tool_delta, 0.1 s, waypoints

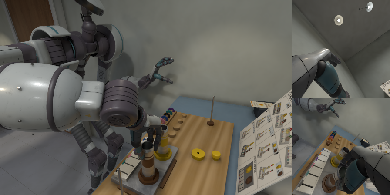R -18 381 437, -2 100 0, 61 2 80, 35, tips 21 29 153, 34 85 154, 9 85 154. L 144 295 1070, 87 2 -50, 3 100 8, 119, tips 21 14 152, 30 -130 154, 6 -130 154. Base. Camera 543, -2 40 92, 100 5 0

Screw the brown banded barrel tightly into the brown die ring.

R500499501498500561485t503517496i499493498m500493498 L499500501499500499500t500500500i500500500m500500500 B500500500
